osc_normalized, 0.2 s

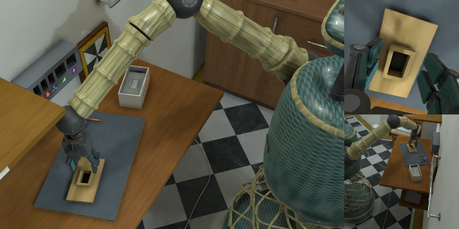R 809 82 82, -1 0 -100, -100 5 1, 64. Camera 468 755 1142, 4 -65 -76, -100 -6 0

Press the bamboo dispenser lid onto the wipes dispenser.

[0.002, 0.048, -0.072, 0.001, -0.007, -0.006, -0.14]
